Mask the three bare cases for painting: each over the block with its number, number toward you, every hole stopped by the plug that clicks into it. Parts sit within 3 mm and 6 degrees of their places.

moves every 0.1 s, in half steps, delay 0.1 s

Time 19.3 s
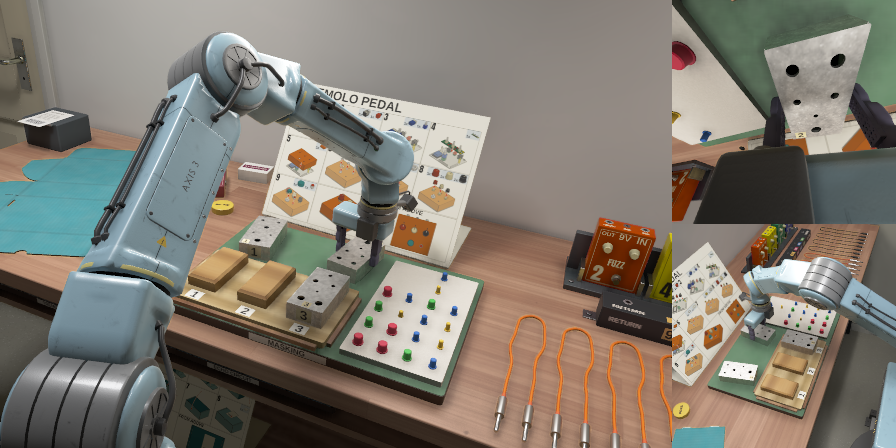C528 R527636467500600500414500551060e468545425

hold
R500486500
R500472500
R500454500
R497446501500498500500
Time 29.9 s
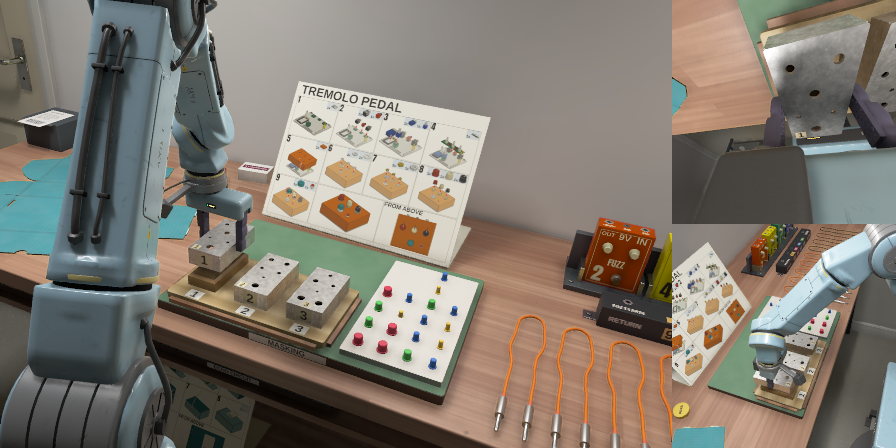C528 R455623458500600500592500462059e457516398

R495502489
hold
hold
hold
hold
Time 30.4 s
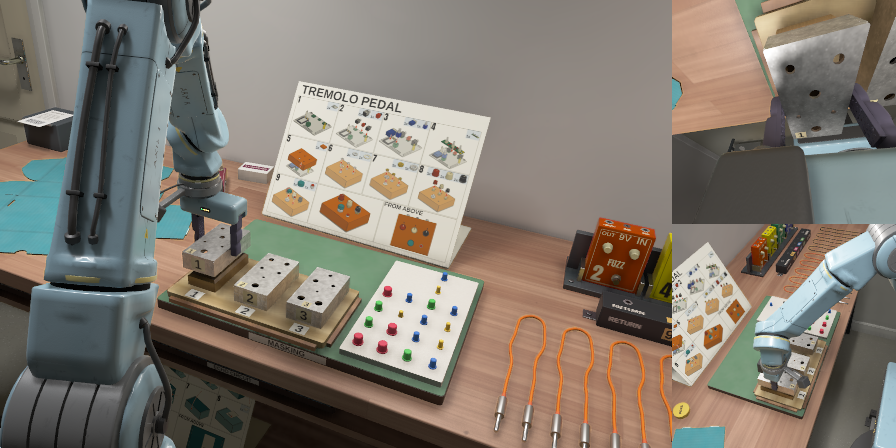C528 R454624456500600500592500461059e456515397

R502506501
R503516499
R503522499
R500522500
R500522500
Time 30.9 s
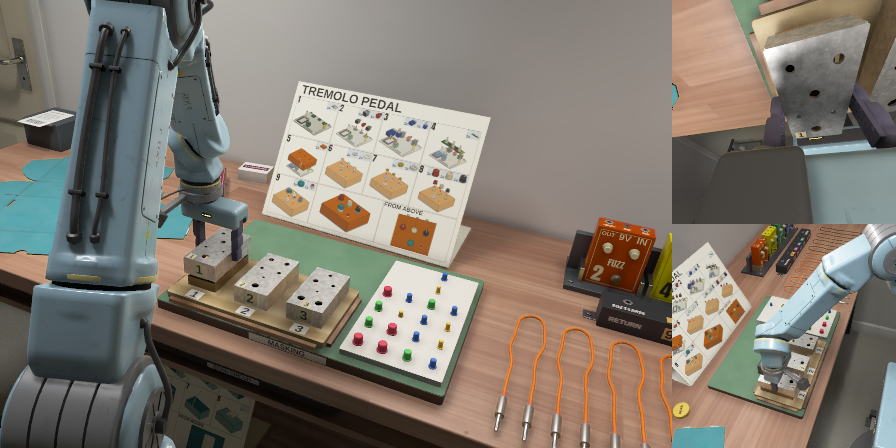C528 R454627456500600500592500461059e457517399

R500522500
R500518500
R500514500
R500508500
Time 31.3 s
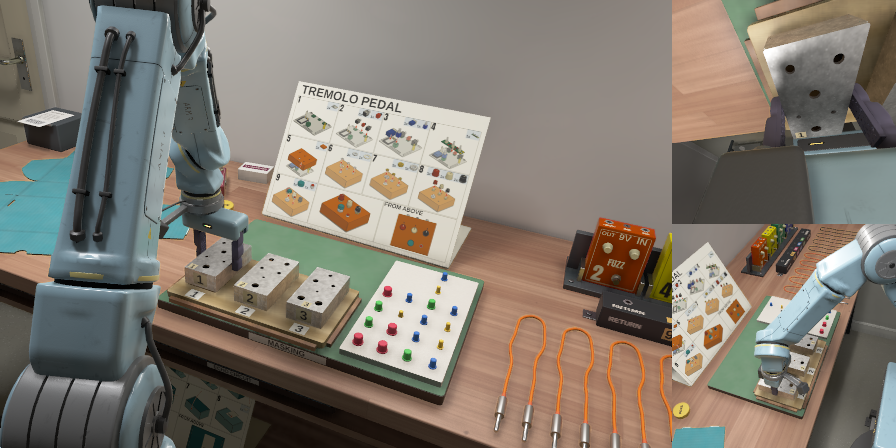C528 R454631456500600500592500461059e457519402

hold
hold
R500500500
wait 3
R500500500500500500510
hold
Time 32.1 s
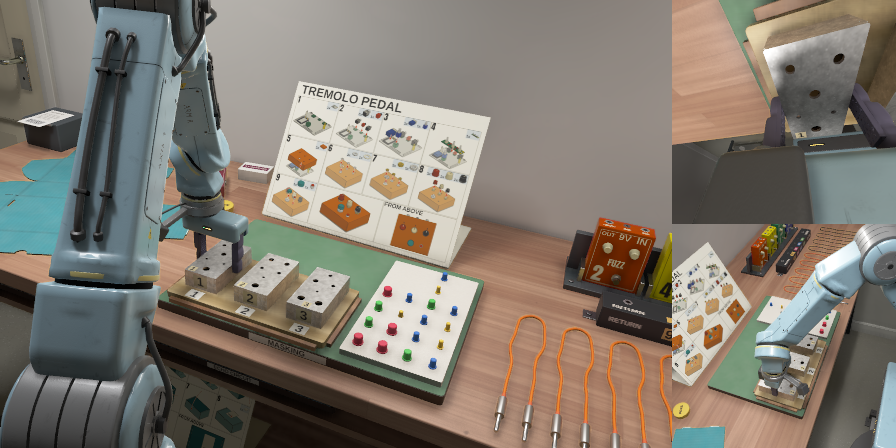C528 R454632456500600500592500461059e457519402

hold
hold
R499498502
R496490502
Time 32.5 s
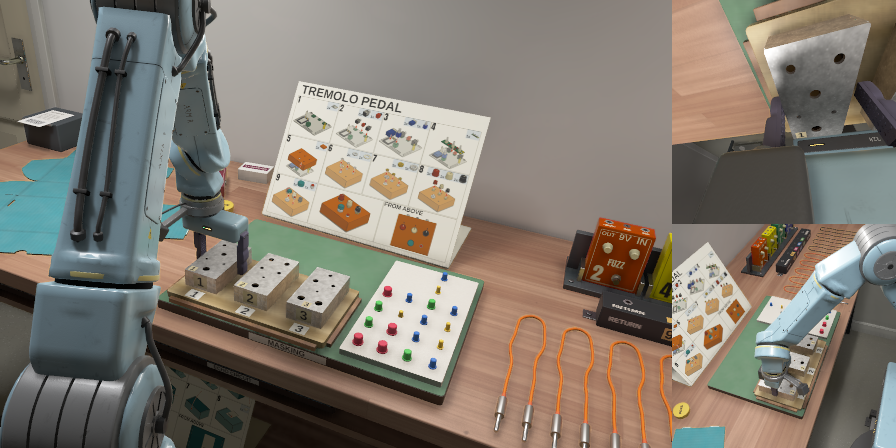C528 R454632456500600500592500461070e457519402

R494482501
R496472499
R509468497
R537478489
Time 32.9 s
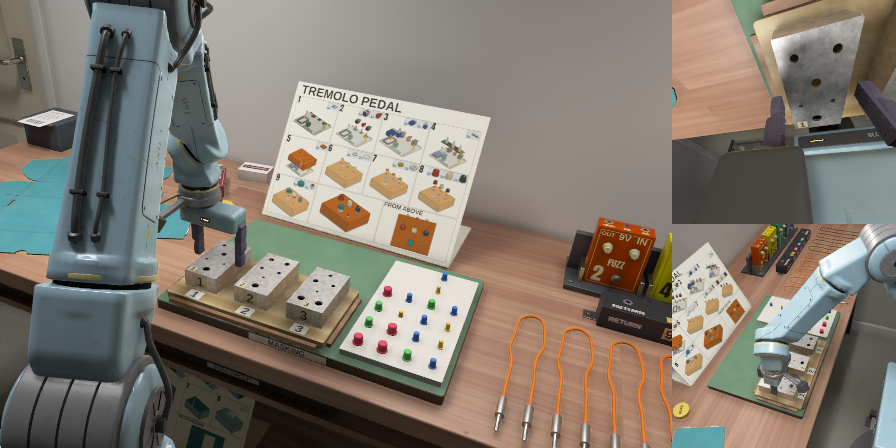C528 R453627456500600500592500461070e456517400

R563492483500500500460
R584498477500500500460
R593500471500500500460
R595500471500500500460
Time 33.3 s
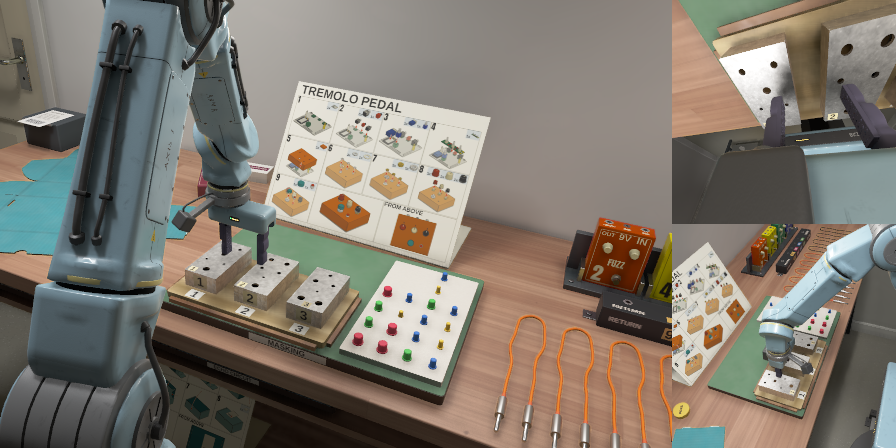C528 R468625452500600500592500461050e462515396

R595500471500500500471
R594500473
R594500473
R594500473
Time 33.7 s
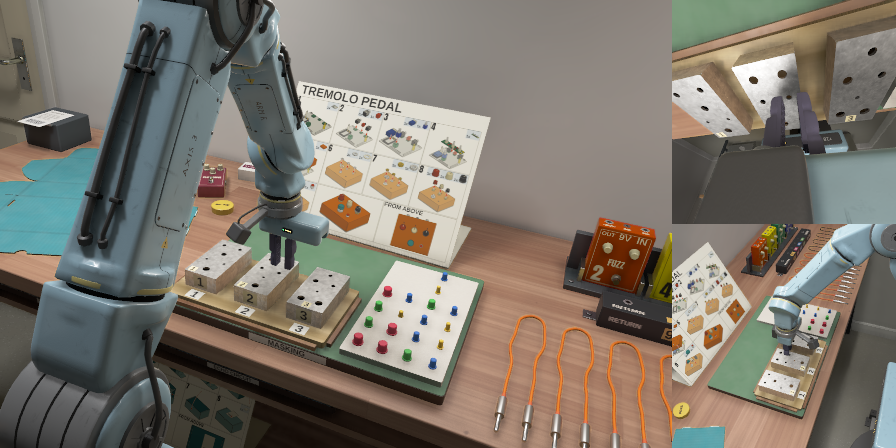C528 R489625446500600500592500461014e472514392

R594500473
R597500472
R594500473
R594502473
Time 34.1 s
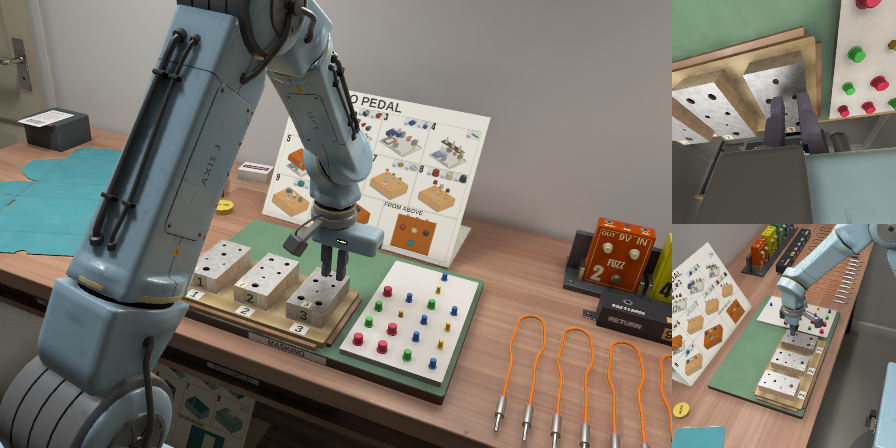C528 R510625439500600500592500461014e482515389

R591506473
R589514474
R579524477
R555526484
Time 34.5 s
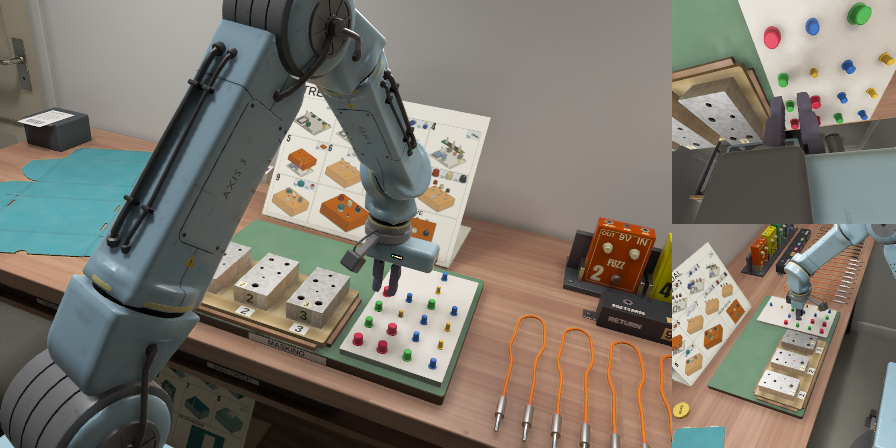C528 R530628433500600500592500461014e493518387

R533522491
R512510496
R503502499
hold
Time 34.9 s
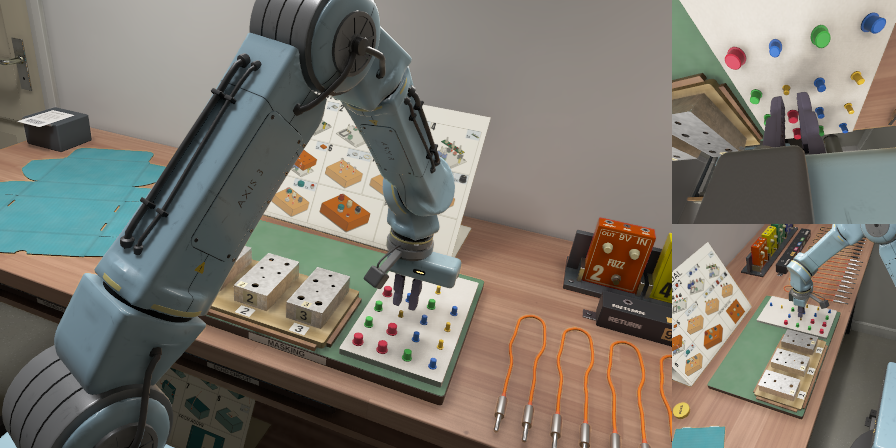C528 R536632432500600500592500461014e499522387

hold
hold
R498506499
R496512499
R497518501
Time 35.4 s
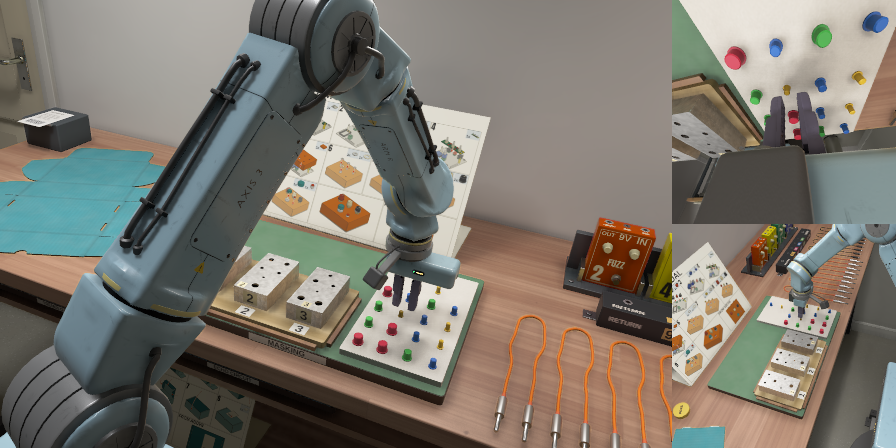C528 R536632432500600500592500461014e499522388

R499522502
R500520500
R501512498500500500486
hold
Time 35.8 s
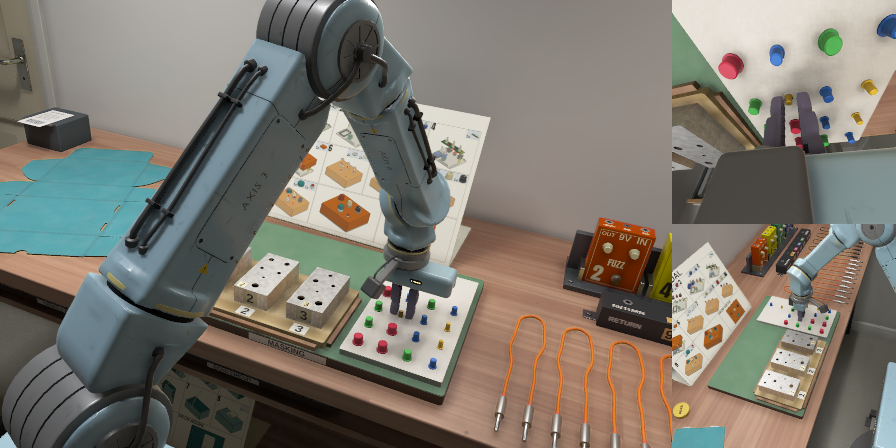C528 R536636432500600500592500461014e500524389

R503500499
hold
hold
hold
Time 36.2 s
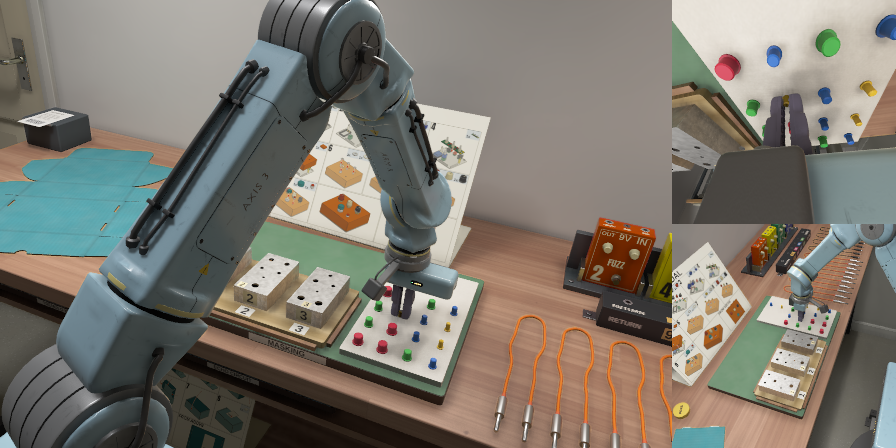C528 R536637431500600500592500461006e501524389

hold
R500484500
R497466501
R486450503
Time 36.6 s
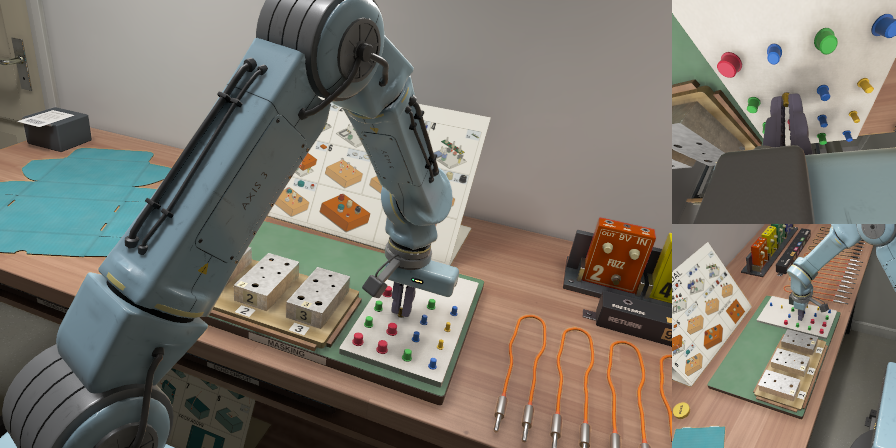C528 R536634432500600500592500461006e500523389

R470444508
R439456514
R413474520
R399488527
